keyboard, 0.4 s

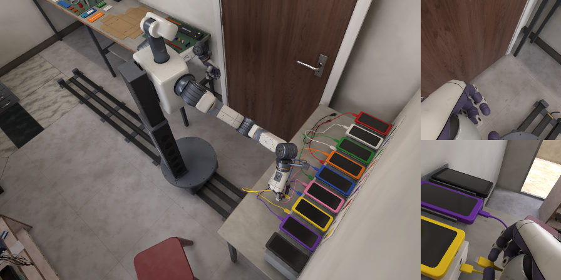R 217 1185 438, 28 92 -29, -69 -2 -73, 3, tips 18 32 106, 19 56 108, 7 44 65, -10 42 58, -21 42 53. L -114 1263 1285, -14 74 -66, -81 -46 -35, 14, tips 17 -26 106, 17 -67 108, 7 -43 74, -10 -40 66, -21 -39 60. Base. Camera 2104, -9 84 54, 99 10 0

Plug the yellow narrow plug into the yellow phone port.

R> d15 r1 s12 i2 q1 j2 x3
